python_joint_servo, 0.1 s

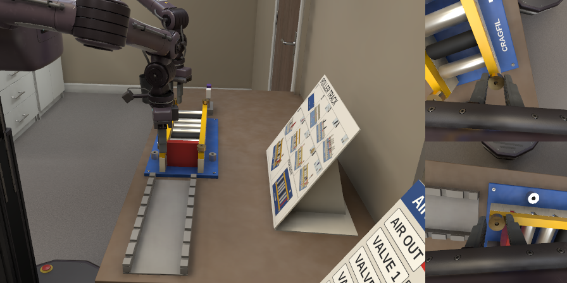R joints 87 22 -107 99 -72 -6 155, 430 -58 79, 0 0 -100, -19 98 0, 32. L joints 102 64 -126 105 -64 -1 -164, 430 338 79, 0 0 -100, -92 40 0, 25. Torso joints 832. Base. Camera 566 -1103 573, 0 91 -42, 100 1 3
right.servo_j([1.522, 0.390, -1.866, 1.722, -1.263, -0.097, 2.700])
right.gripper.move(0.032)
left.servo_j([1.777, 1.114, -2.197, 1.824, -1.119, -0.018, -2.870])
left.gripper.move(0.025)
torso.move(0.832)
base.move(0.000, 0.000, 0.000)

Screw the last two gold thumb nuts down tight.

right.servo_j([1.523, 0.389, -1.867, 1.722, -1.263, -0.096, 2.697])
right.gripper.move(0.040)
left.servo_j([1.777, 1.112, -2.197, 1.820, -1.121, -0.018, -2.867])
left.gripper.move(0.040)
